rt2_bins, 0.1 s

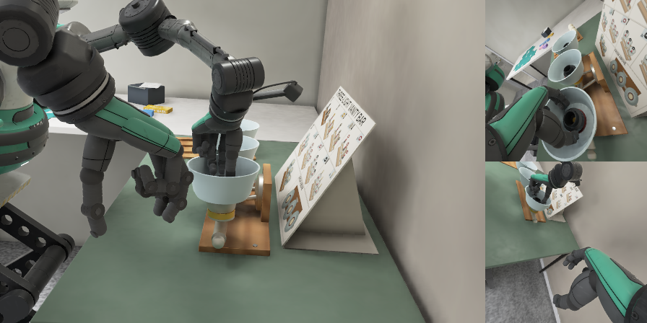R 424 -441 233, 1 -1 -100, 74 67 0, 62, tips 14 8 124, 23 85 125, 6 85 126, -10 40 66, -22 39 60. L 500 -41 146, -1 0 -100, 32 -95 0, 54, tips 16 -12 125, 23 -81 125, 6 -81 125, -10 -40 66, -21 -39 60. Base. Camera 534 -945 457, 0 95 -30, 100 2 6

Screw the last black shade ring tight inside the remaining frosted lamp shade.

0 128 128 128 128 128 128 91 128 128 128 128 128 128 128 128 128 128 128 128 128 128 128 128 128 126 128 128 128 129 127 124 128 128 131 128 128 131 128 128 128 128 128 128 128 128 128 128
